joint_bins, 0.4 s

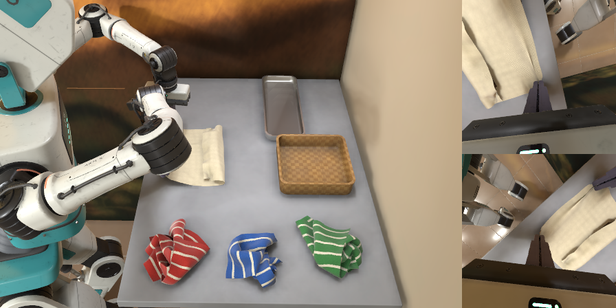R joints 117 13 -110 110 -70 67 -22, 358 1 40, 2 4 -100, 93 36 3, 2. L joints 97 48 -97 111 -87 87 -54, 425 200 13, 0 0 -100, -89 46 0, 2. Torso joints 301. Base. Camera 249 -898 938, 24 69 -68, 95 -32 0

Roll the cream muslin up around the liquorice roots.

128 129 128 128 129 128 129 2 129 128 129 127 129 129 127 6 128 128 128 128
